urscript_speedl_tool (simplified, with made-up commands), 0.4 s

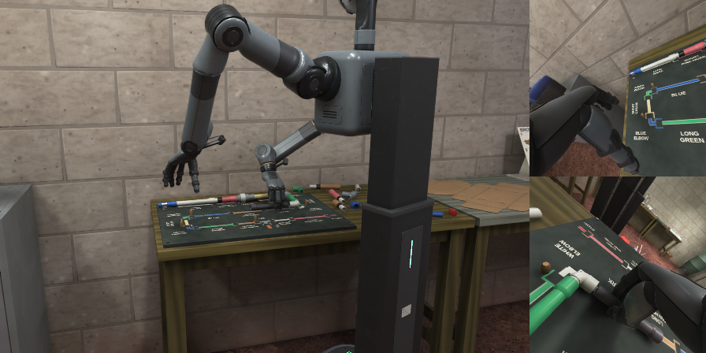R 52 515 1701, 1 100 0, 30 0 -95, 13, tips 17 28 123, 24 58 124, 6 57 124, -14 43 57. L -258 363 1418, -1 100 0, 71 0 -70, 96, tips 17 13 122, 29 -106 123, 6 -107 125, -18 -107 121. Base. Camera 543, 0 23 97, 100 0 0

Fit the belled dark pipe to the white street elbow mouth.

right: speedl(in_tool([0.021, 0.001, -0.011, 0.00, 0.00, -0.02]), a=5)
right: rq_move(255)
right: set_thumb([0.000, 0.000, 0.000])
right: set_index([0.000, 0.000, 0.000])
right: set_middle([0.000, 0.000, 0.000])
right: set_ring([0.000, 0.000, 0.000])
left: speedl(in_tool([0.000, 0.000, 0.000, 0.00, 0.00, 0.00]), a=5)
left: rq_move(0)
left: set_thumb([0.000, 0.000, 0.000])
left: set_index([0.000, 0.000, 0.000])
left: set_middle([0.000, 0.000, 0.000])
left: set_ring([0.000, 0.000, 0.000])
set_base([0.000, 0.000, 0.000])
